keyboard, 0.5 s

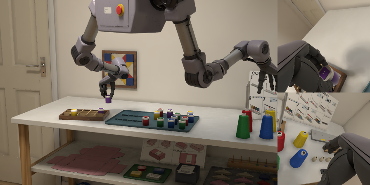R 587 347 1754, 0 100 0, 79 0 61, 96, tips 15 -12 123, 26 105 124, 5 106 125, -16 106 122, -40 102 103. L -183 487 2288, 0 100 0, 76 0 -65, 31, tips 15 -25 124, 23 -71 126, 5 -70 125, -12 -43 55, -28 -40 51. Base. Camera 610, 0 20 98, 100 0 0

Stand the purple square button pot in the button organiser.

L> a29 f14 w6 q6 x15
